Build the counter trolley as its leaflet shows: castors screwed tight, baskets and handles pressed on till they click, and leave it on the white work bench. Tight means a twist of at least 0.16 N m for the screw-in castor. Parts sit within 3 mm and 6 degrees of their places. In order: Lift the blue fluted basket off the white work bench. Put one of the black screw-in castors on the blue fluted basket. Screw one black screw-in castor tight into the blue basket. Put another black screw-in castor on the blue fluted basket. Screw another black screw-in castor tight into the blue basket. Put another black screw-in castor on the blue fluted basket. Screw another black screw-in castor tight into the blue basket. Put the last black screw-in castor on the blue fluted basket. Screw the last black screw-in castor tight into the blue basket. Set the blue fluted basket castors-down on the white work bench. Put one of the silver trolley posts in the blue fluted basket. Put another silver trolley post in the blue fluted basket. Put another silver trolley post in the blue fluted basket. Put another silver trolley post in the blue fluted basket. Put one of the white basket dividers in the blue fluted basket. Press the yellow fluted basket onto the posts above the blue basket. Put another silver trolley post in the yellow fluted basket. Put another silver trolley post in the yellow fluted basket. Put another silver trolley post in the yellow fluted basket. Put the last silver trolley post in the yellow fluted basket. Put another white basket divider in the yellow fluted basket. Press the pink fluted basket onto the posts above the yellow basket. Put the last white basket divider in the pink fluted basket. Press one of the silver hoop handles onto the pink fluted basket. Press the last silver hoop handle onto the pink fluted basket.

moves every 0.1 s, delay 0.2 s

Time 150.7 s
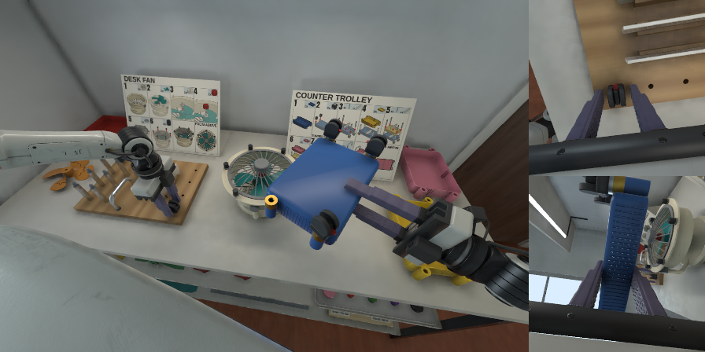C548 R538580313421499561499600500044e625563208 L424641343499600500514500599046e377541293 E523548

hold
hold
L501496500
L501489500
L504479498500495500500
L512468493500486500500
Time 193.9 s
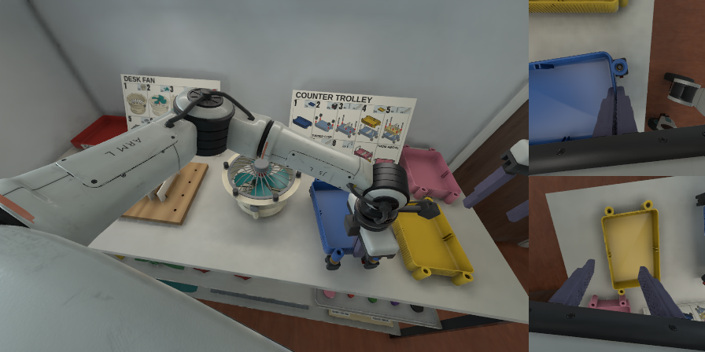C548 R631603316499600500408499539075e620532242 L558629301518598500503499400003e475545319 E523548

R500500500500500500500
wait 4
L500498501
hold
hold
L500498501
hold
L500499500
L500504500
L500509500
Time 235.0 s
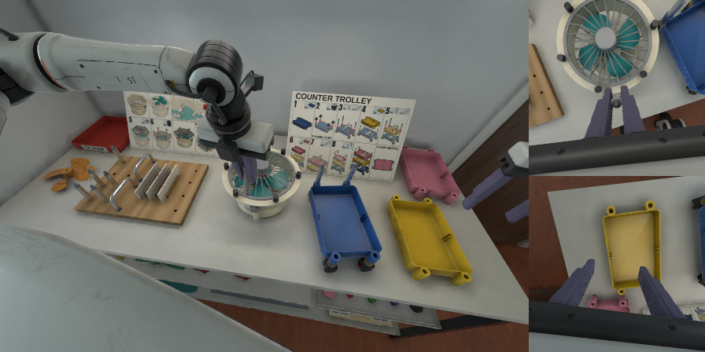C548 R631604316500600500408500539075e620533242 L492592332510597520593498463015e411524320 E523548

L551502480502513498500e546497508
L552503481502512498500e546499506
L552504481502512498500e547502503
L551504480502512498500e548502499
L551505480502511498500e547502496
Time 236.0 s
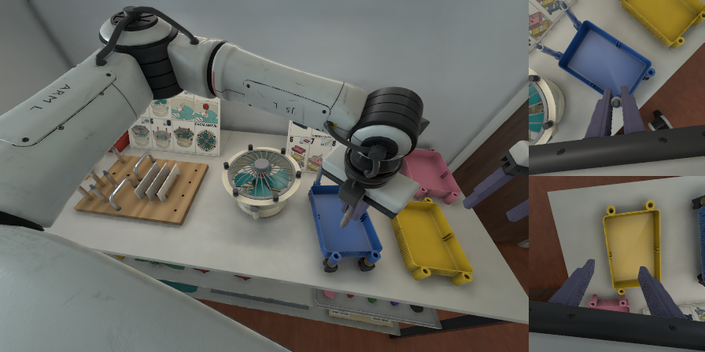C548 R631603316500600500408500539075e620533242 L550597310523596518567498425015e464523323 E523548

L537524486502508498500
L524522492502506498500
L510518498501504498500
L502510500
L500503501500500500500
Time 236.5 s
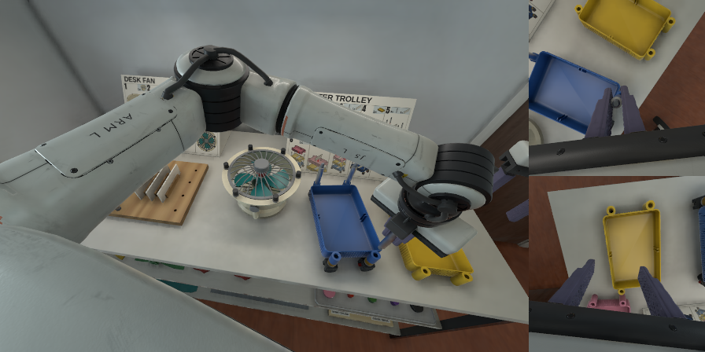C548 R631603316500600500408500539075e620533242 L571607302528594519554501416015e483531315 E523548

hold
hold
L499505499
L498510498
L499513499
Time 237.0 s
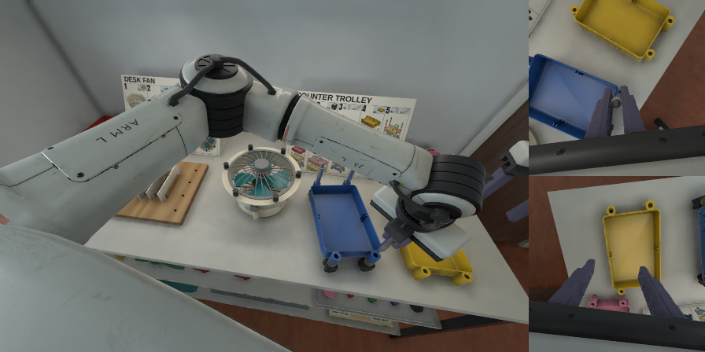C548 R631603316499600500408500539075e620533242 L572610302529594518553500415015e483532315 E523548

L500513500
L500512500
L500510500
L500508501
L500507501
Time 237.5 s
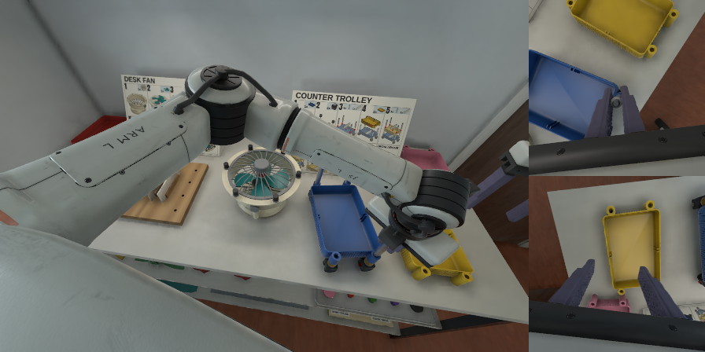C548 R631603316499600500408500539075e620533242 L572616301529594518553500415015e484536315 E523548

hold
hold
hold
L500502501500500500523
hold
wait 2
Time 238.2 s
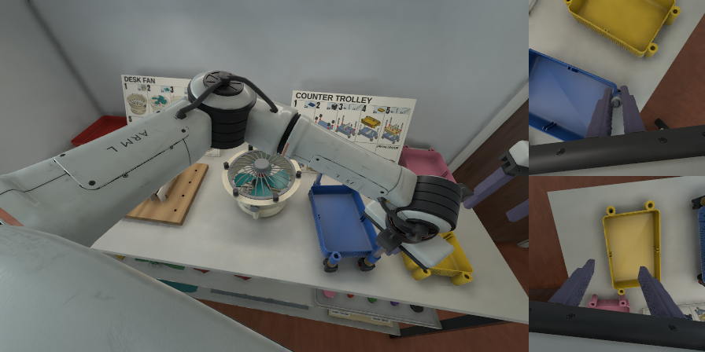C548 R631603316500600500408500539075e620533242 L572619301529594518553500415015e484537315 E523548

hold
hold
L500496499
L500489499
L500477500
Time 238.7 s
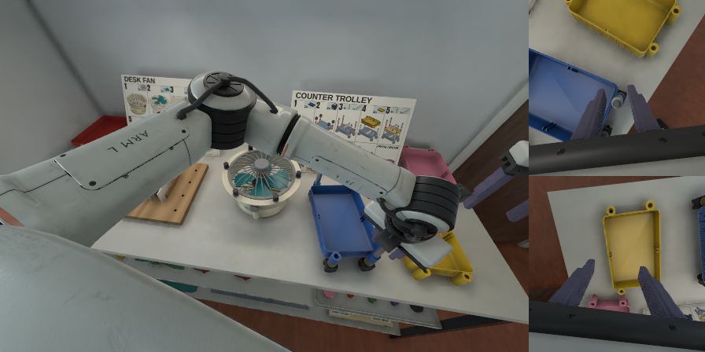C548 R631603316499600500408500539075e620533242 L572619301529594518553500415038e484537315 E523548

L500464501
L495459500500499500500
L488462500499498500500
L476474504498495500500
L461490511496492500500
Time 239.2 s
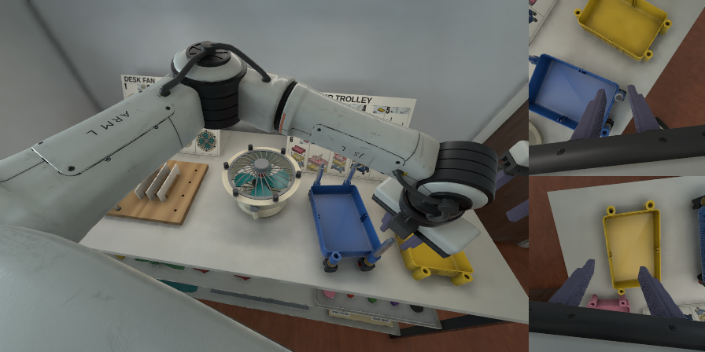C548 R631603316499600500408500539075e620533242 L570602301529594518554500416038e482529316 E523548

L452501516495490499500
L450503518495490499500
L450504518495489500500
R500500500 L450505519494488500500
L449506519494488500500
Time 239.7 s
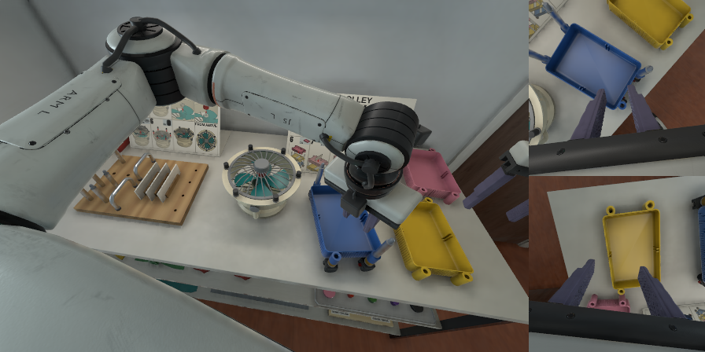C548 R631603316499600500408500539075e620533242 L547598308528595516566493426038e462525324 E523548

L449506519494488500500
L450505519494487500500
L451505520494487501500
L451505520494487501500e450501489
Re500499499 L451505520494486501500
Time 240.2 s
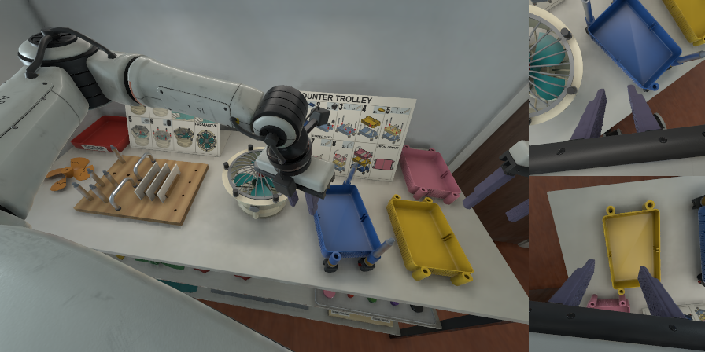C548 R631603316499600500408500539075e620533242 L520601319527596512582484445038e431529327 E523548

L451504519494486500500
L450504519494486501500
L450505519494485501500
L452504520494485501500
L451504519494486501500
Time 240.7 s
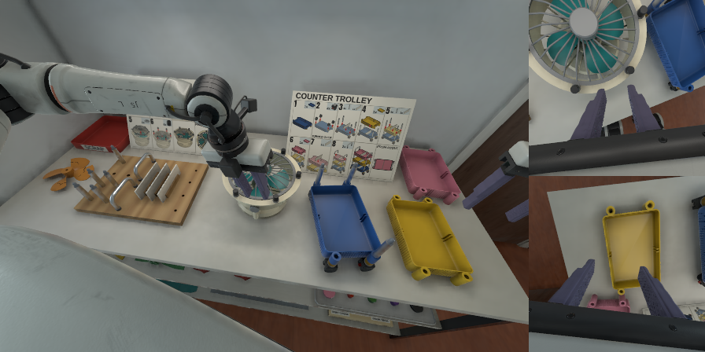C548 R631603316499600500408500539075e620533242 L492603329524597507593479471038e404531318 E523548

L450505519495486501500
L450505518495485501500
L450505517494485502500
L450505516494485502500
L450505516495485502500
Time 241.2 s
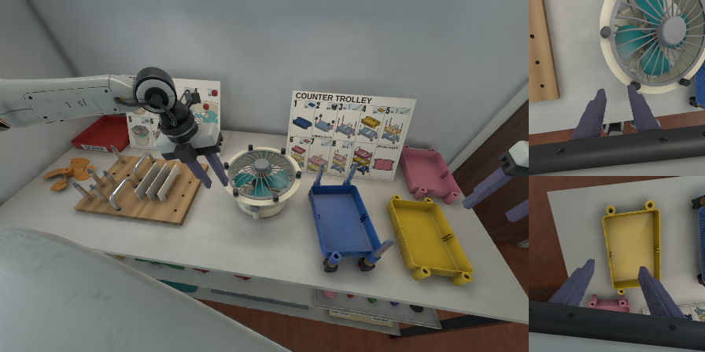C548 R631603316499600500408500539075e620533242 L465606340522597503598478500038e385534303 E523548

L449505515495485502500
L449505514495486502500
L449505513495486502500
L449505512495486502500
L449506510496486502500
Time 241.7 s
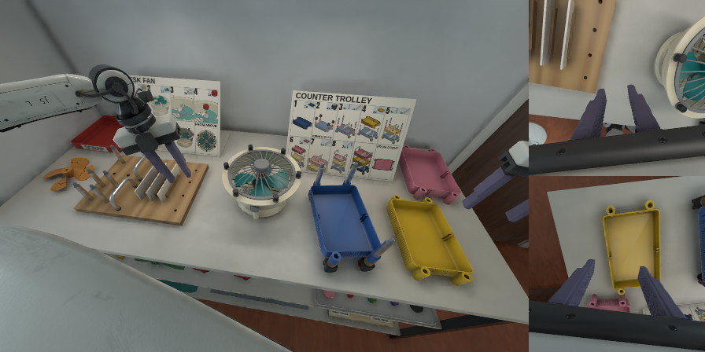C548 R631603316499600500408500539075e620533242 L436608348519598498594482529038e376536292 E523548

L448506509496486502500
L448505508496487503500
L448506507496487503500
L448506505496487503500
L447506502496488503500
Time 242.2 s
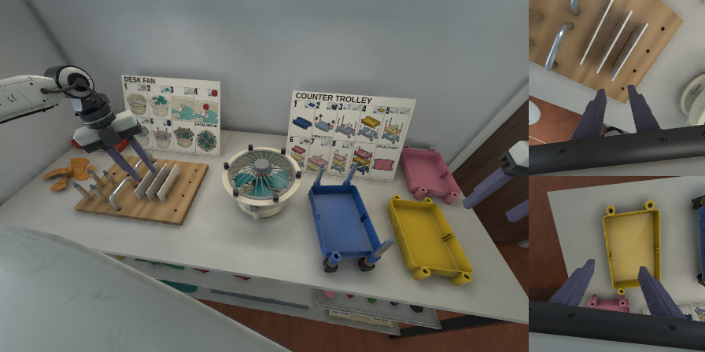C548 R631603316499600500408500539075e620533242 L408611353517598495583489554038e373536286 E523548

L448507500497488502500
L448507498497489502500
L449507496497490503500
L453507494497491503500
L462507494498493502500
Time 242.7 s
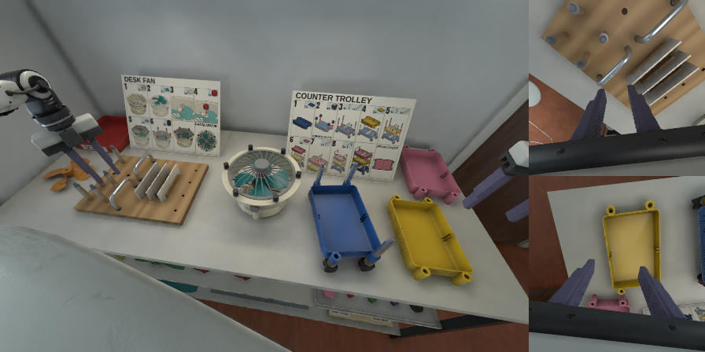C548 R631603316499600500408500539075e620533242 L378615353516598491569496572038e372537285 E523548

L476507496499495502500
L488505498
L496502499
hold
hold
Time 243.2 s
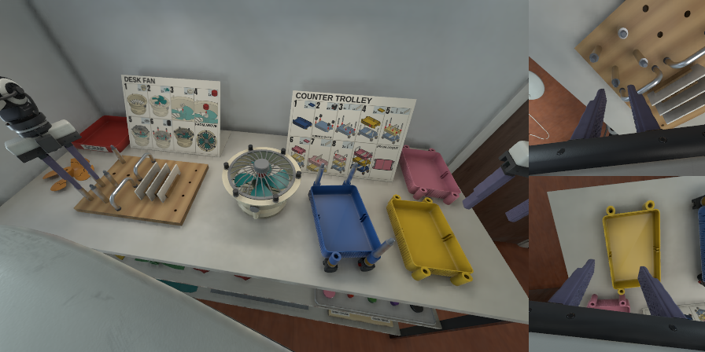C548 R631603316499600500408500539075e620533242 L363618351514598490561500579038e373537286 E523548

hold
L500505500
L500511500
L500520501
L500527501
L500529500
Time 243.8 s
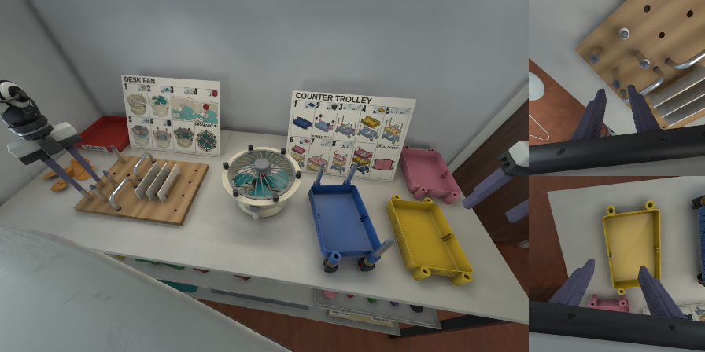C548 R631603316499600500408500539075e620533242 L363621350514599490561500579038e373538287 E523548

L500527500
L500520499
L500512500500500500500
L500506500
hold
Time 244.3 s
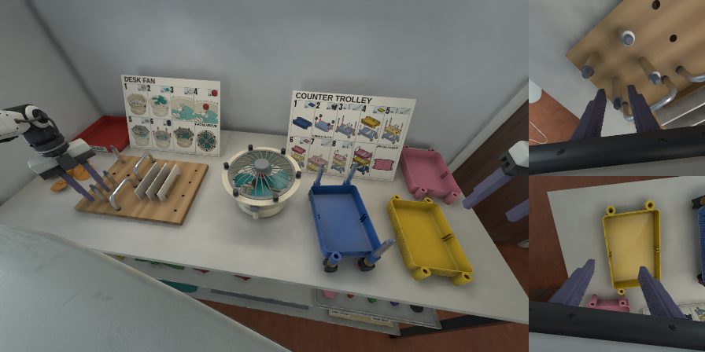C548 R631603316499600500408500539075e620532242 L363635350514599490562500579038e376541291 E523548

hold
hold
L500500500500500500462
hold
hold
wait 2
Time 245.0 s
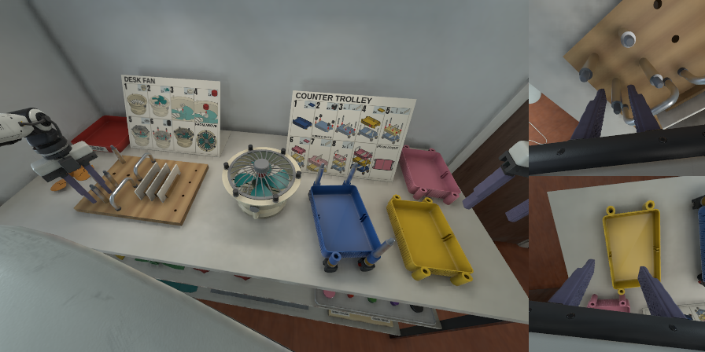C548 R631603316499600500408500539075e620533242 L363636350514598489561500579038e376541292 E523548

hold
L500498500
L500492500
L500484501
L502471502500501500500
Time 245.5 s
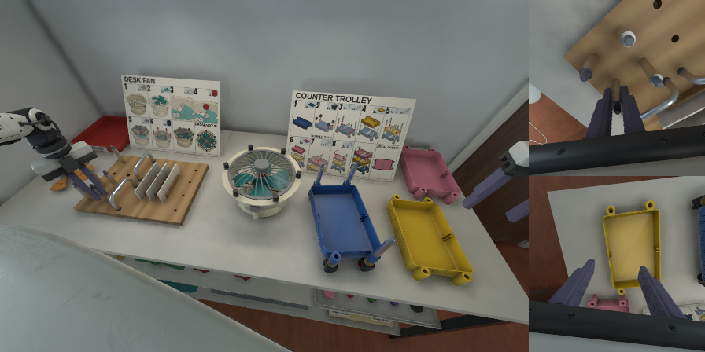C548 R631603316499600500408500539075e620533242 L364636350514598489562500579015e376541292 E523548

L505461504500503500500
L516458509501507500500
L528462513502512500500
L537467510502515501500
L543473504502516500500
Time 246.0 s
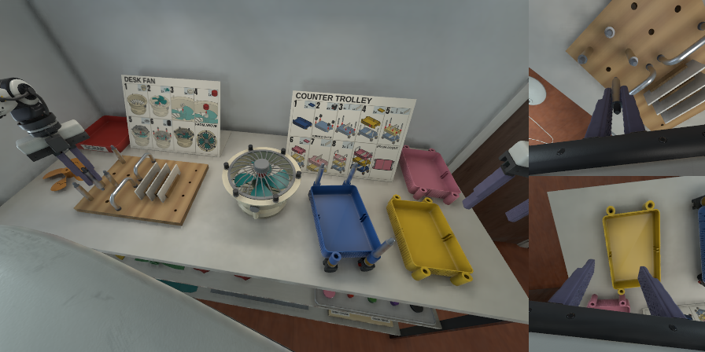C548 R631603316500600500408500539075e620533242 L369617354513599490568499574015e374538288 E523548

L547479498502516500500
L549483493502517500500
L549487490502518500500
L549491488501518500500
L548494486501518500500
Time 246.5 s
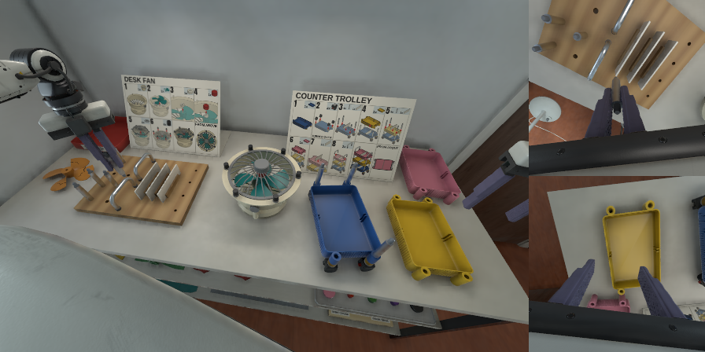C548 R631603316500600500408500539075e620532242 L393604354507599492587498549015e373536286 E523548

L546496484501518500500
L545498483501518500500
L544499483500518500500
L543500483500518500500
Re499500500 L542501483501518500500e509498514
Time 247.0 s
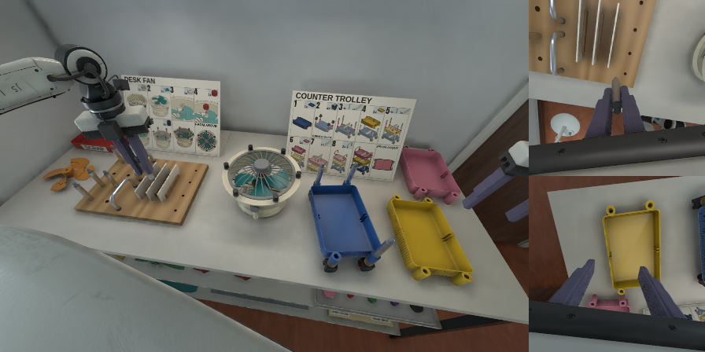C548 R631603316500600500408500539075e620533242 L419602345503600493599498516015e374536288 E523548

L541501482501518500500e511498517
L541502482500518500500e513499520
L541503481500518501500e516501522
L540503482500518501500e518501523
L540503481500518501500e522500525
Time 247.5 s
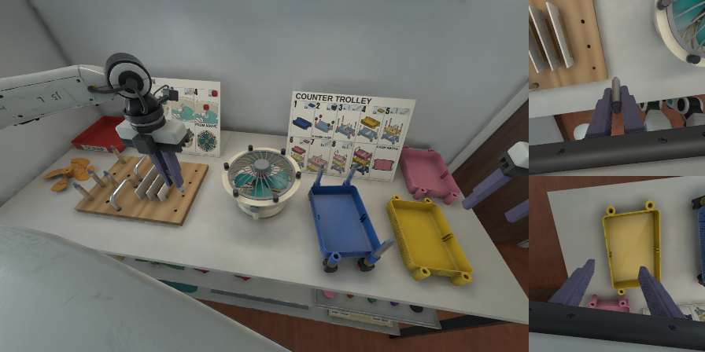C548 R631604316499600500408500539075e620533242 L442603336499600494598500481015e380536297 E523548

L540503481500518500500e525499525
L541503482500518500500
L541503482499518501500
L541503482499518501500
L542503482500518501500
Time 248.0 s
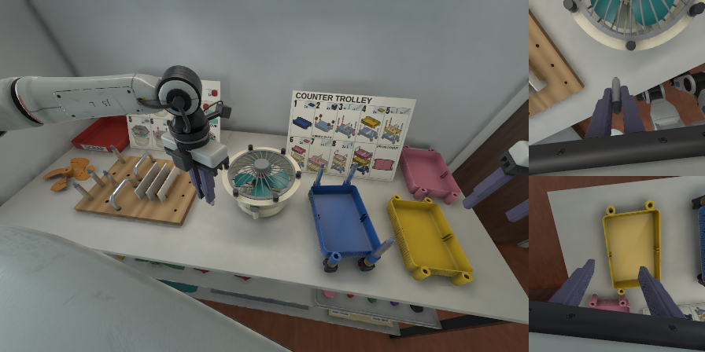C548 R631603316500600500408500539075e620533242 L465604325495600495586502448015e393536311 E523548

L542503482500518501500
L543504482499518501500e546501519
L544504482498518501500e549498516
L545503482499518501500e552500512
L546503482499518501500
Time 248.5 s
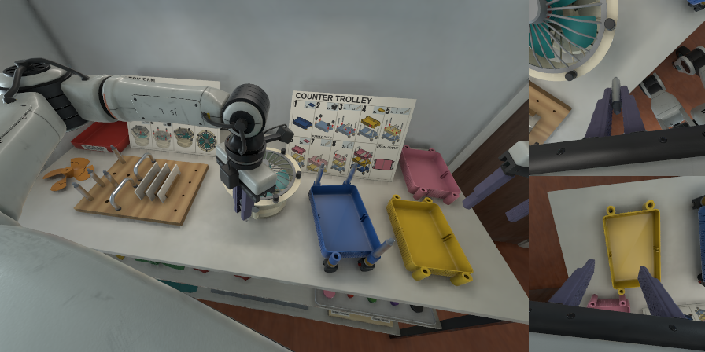C548 R631603316500600500408500539075e620533242 L488606315490599497562504422015e418537324 E523548

L547503482499518501500
L548503483498517501500
L549503484498517501500
L550503485499516501500
L550503486499515501500
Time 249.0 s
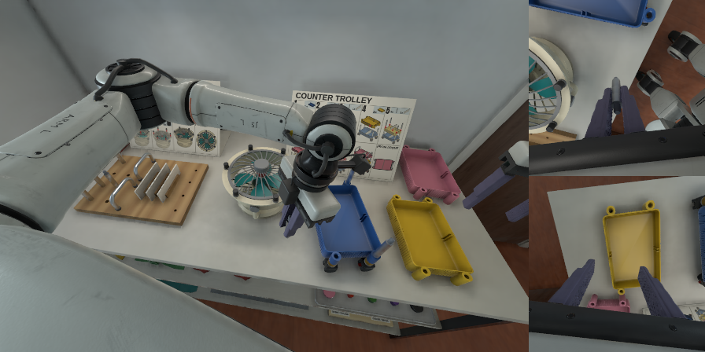C548 R631603316500600500408500539075e620533242 L514608306485599498532502405015e449538327 E523548

L549503488498514501500
L544503492499513500500
L530503496500509499500
L516504499500504499500
L507503501
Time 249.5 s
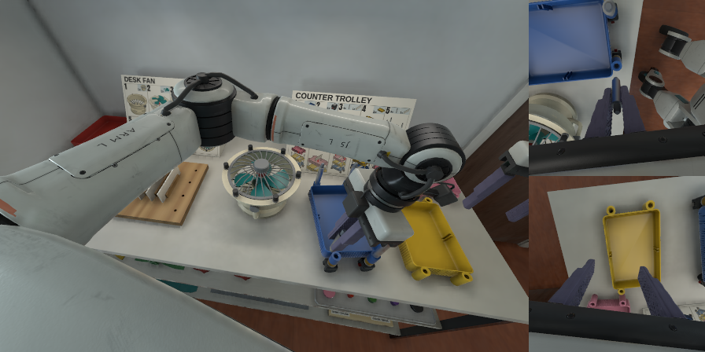C548 R631603316500600500408500539075e620533242 L540610299482598499506500400015e478539319 E523548

hold
hold
hold
L500505500
L500510499500501500500
L500513499
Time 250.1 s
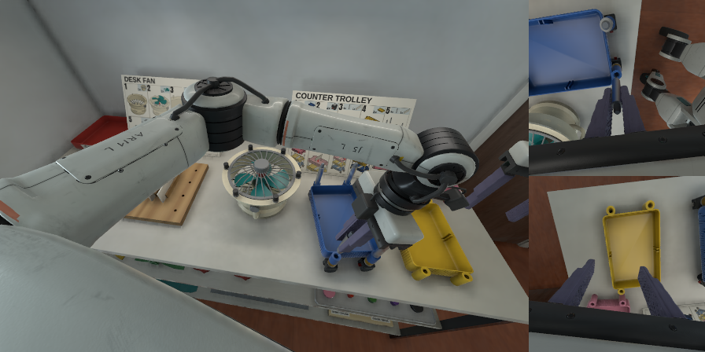C548 R631603316499600500408500539075e620533242 L543611299483598500504500400015e482540316 E523548

L500513499
L500511500
L500510500
L500509500
L500506500
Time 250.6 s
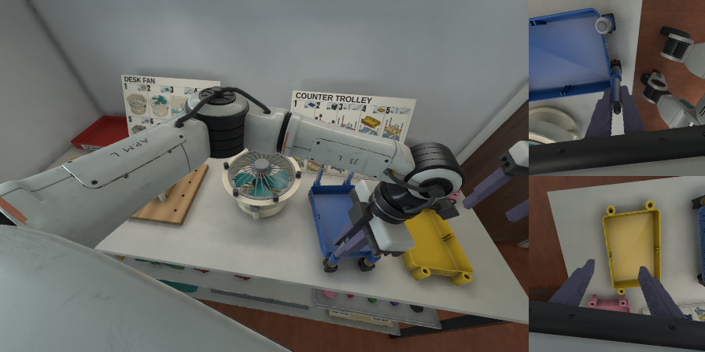C548 R631603316499600500408500539075e620533242 L543617299482598500503500400015e482543316 E523548

L500503500
hold
hold
L500502500500500500523
hold
hold
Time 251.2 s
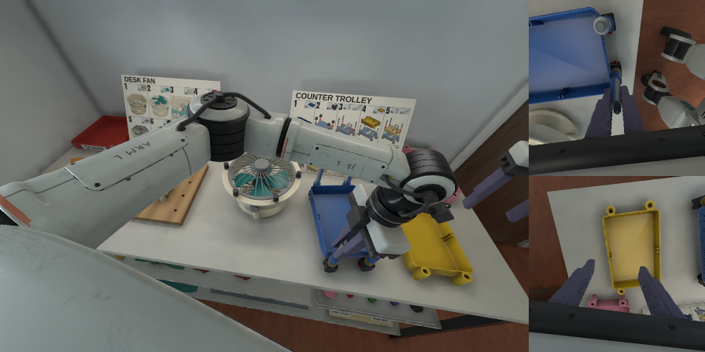C548 R631603316500600500408500539075e620533242 L543619299483598500503500400015e482544316 E523548

hold
hold
hold
L500495501
L500488501
L500476500
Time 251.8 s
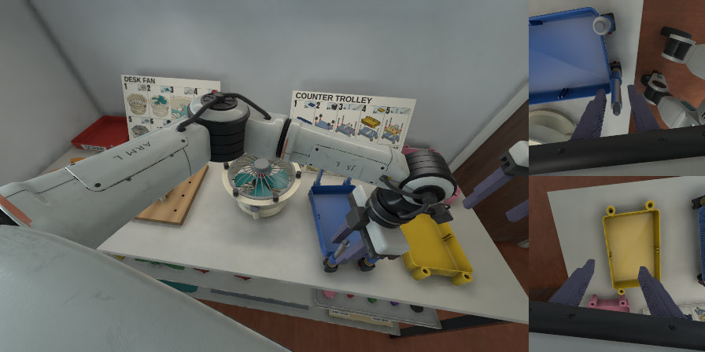C548 R631603316499600500408500539075e620533242 L543620299483598500503500400038e482544316 E523548

L500462500
L498453501500496500500
L494450503501490500500
L482458510503482500500e483468508
L466475518505471500500e464471515
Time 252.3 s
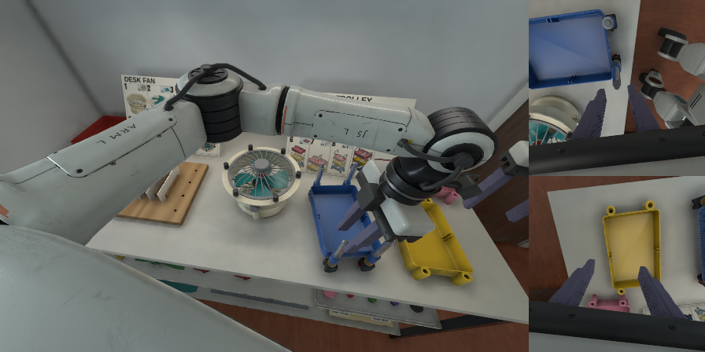C548 R631603316499600500408500539075e620533242 L542601299483599499508501400038e481536317 E523548

L456490524506463499500e453483518
L452499526506460499500
L452504526506458499500
L453507525506456499500
L454509525506455499500
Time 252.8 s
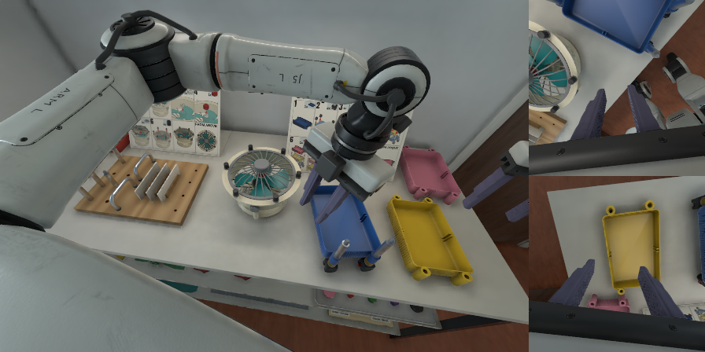C548 R631603316499600500408500539075e620533242 L522591310486599500564509424038e461525324 E523548

L455510524506455499500
L456510523505455499500
L458510523505455499500
L459511522505455499500e458503492
L459512522505455499500e459502489
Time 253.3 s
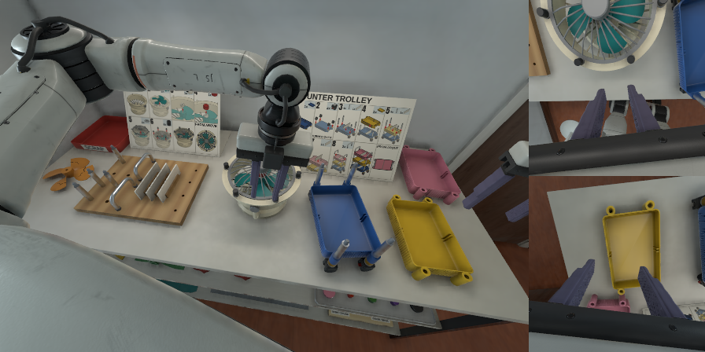C548 R631603316499600500408500539075e620533242 L497596324489599500599511501038e432526327 E523548

L460511521504455499500
L460511521504455499500
L460512522504455499500
L460512522504455499500
L460512522504455499500
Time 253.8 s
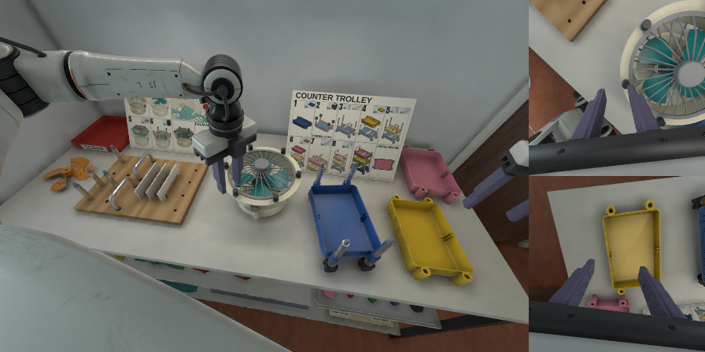C548 R631603316499600500408500539075e620533242 L474603335492600499563506577038e409529320 E523548

L459513522504455499500
L459513522503455499500
L458514522502455498500
L457514524503455498500
L456515524502455499500
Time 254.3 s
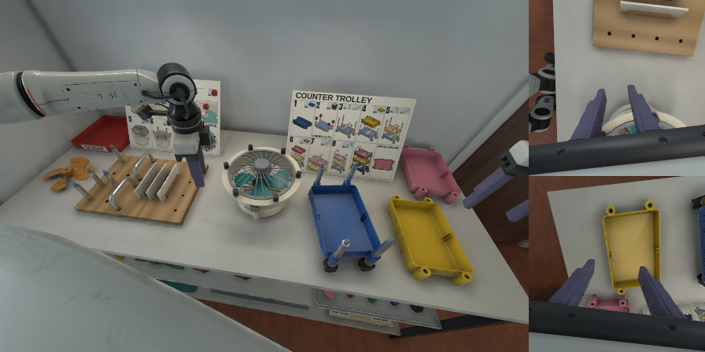C548 R631603316499600500408500539075e620533242 L451610348495600499481500598038e392534310 E523548

L456516524502456499500
L455518524502458499500
L456519523501461499500
L459519522501464499500
L467518518501471500500e500502500
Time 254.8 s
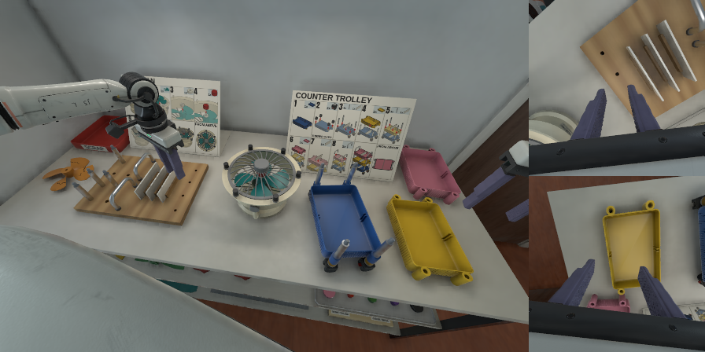C548 R631603316499600500408500539075e620533242 L426619361499600499414499551038e384537302 E523548

L479515511501482500500e502500503
L491509506501491500500
L497504502
hold
hold
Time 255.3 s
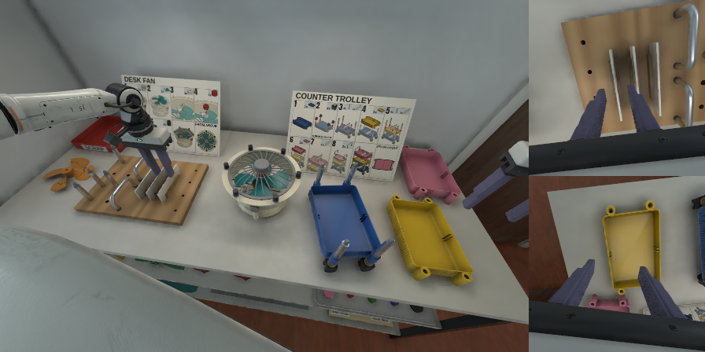C548 R631603316499600500408500539075e620533242 L414627368500600499401500514038e384539302 E523548

hold
L501505500500500500490
L501511500
L501519500
L501524500
L500520500
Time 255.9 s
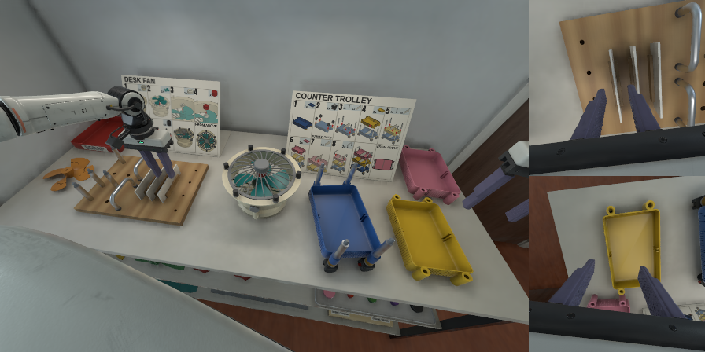C548 R631603316499600500408500539075e620533242 L414629368500600500401500514038e384539303 E523548

L500513500
L500506500
hold
L500500500
hold
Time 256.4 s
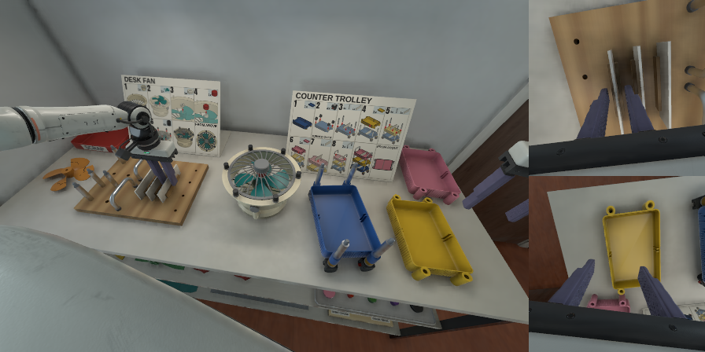C548 R631603316500600500408500539075e620533242 L414638368500600499401500514028e386542304 E523548

L500500500500500501472
hold
hold
hold
hold
hold
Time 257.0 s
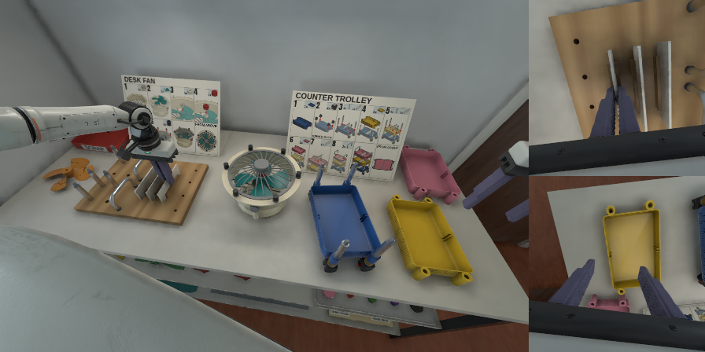C548 R631603316499600500408500539075e620533242 L414638368499600500401499514004e387542305 E523548

L500498500
L500492500
L500484500
L502470499500502500500
L505458499500506500500
L512453496500508500500
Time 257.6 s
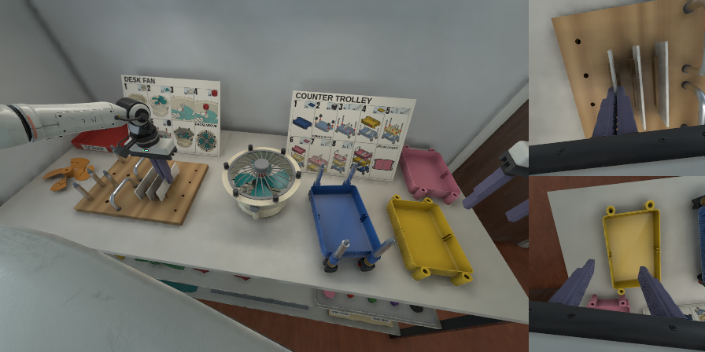C548 R631603316499600500408500539075e620533242 L414635368499600500401499514003e386541304 E523548

L521454494499509500500
L529458492499510500500
L537463490499511500500
L542470488499512500500e511489510
L545476487499512500500
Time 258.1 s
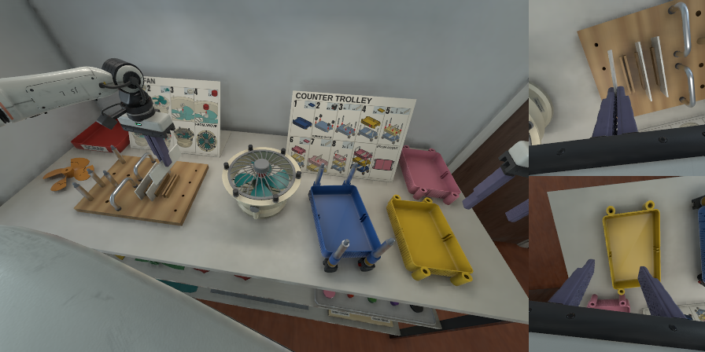C548 R631603316499600500408500539075e620533242 L423611365500600501404499529003e384536302 E523548

L547480487500512500500
L549484487500513500500
L550487487499513499500
L551490486499513499500
L551492486500514500500
